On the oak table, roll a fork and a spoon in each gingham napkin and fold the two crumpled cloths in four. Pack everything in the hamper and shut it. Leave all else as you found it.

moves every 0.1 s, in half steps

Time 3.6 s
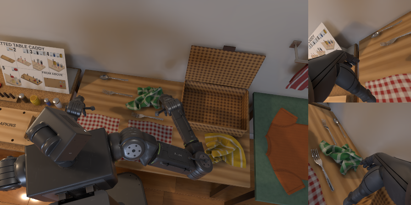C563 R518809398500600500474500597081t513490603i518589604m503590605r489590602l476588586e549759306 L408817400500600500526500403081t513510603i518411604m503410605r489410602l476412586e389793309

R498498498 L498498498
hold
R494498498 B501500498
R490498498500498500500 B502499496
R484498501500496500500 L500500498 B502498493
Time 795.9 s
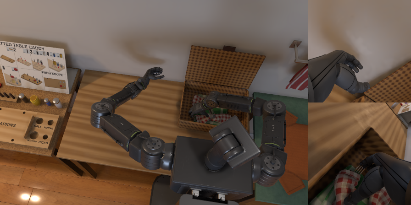C563 R571836396529596496405529513081t513492604i517587605m504588605r490588602l476586587e638755363 L515798445598505517517483403035t513484605i518437605m503437605r489436602l477434592e448753359

R506498496
R508498496
R510500498
R512500497m499499500
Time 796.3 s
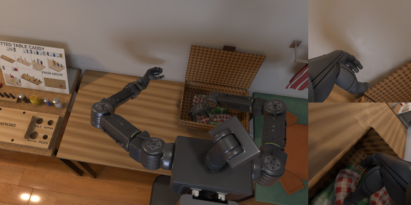C563 R572836396529596496405529513081t513492604i517587605m503588605r490588602l476586587e639754363 L515798445598505517517483403035t513484605i518437605m503437605r489436602l477434592e448753359

R512500497
R512498497
R512498497
R512498497
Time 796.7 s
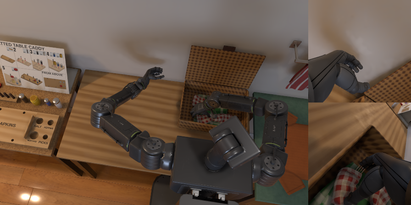C563 R574836396529596496405529513081t513492604i517587605m503588605r490588602l476586587e640754362 L515798445598505517517483403035t513484605i518437605m503437605r489436602l477434592e448753359

R512498495m501499500
R512498495
R510498498
R510500498
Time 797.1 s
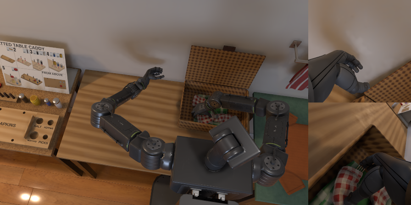C563 R575836396529596496405529513081t513492604i517587605m503587605r490588602l476586587e641754362 L515798445598505517517483403035t513484605i518437605m503437605r489436602l477434592e448753359

hold
hold
R504498498
Rm500499501
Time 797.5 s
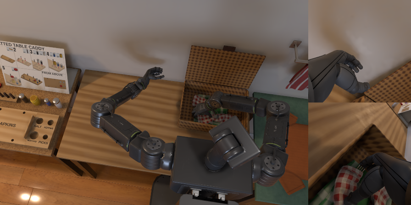C563 R576836396529596496405529513081t513492604i517587605m503588605r490588602l476586587e642754362 L515798445598505517517483403035t513484605i518437605m503437605r489436602l477434592e448753359

hold
hold
hold
Rm500499500
R498494498t500509501i500493501m500501500r500494500l500497501
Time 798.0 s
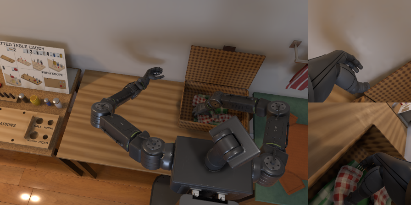C563 R576836396529596496405529513081t513492604i517587605m503588606r490588602l476586587e642754362 L515798445598505517517483403035t513484605i518437605m503437605r489436602l477434592e448753359

R490484498t500514501i500487501r500489500l501493503
R486470499t500514501i500489501r500488500
R486454499t500508500i500502500r500493500
R492442498t500507500i500498500m500495500r500499500l500498501
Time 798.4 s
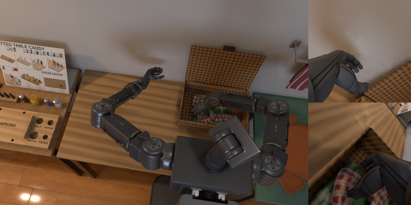C563 R574832396529596496405529513064t513506605i517577606m503588606r490576602l477580589e641752362 L515798445598505517517483403035t513484605i518437605m503437605r489436602l477434592e448753359

R498436498t501519498i500489500m500489500r500499500l500497502
R508436500500504502500t500502499i500497499m500497499r500495500l500493502e518464499
R520440501502510506500i500499499m500495499r500495500e530462493
R532446503504518510500t499492500i500499499m500493499r500496500e543468482
